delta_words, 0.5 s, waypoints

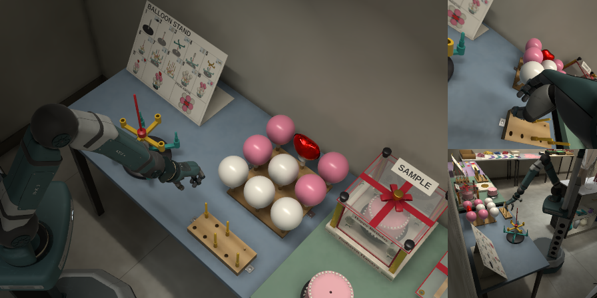R -105 1434 882, -2 100 -2, 87 3 50, 23, tips 15 28 124, 21 66 125, 4 66 125. Base. Camera 1597, 1 82 58, 100 -1 0

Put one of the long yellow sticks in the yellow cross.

R right 50 down 30 near 40 cw 7 close 1t500500500i501500499m500501500 B500500500
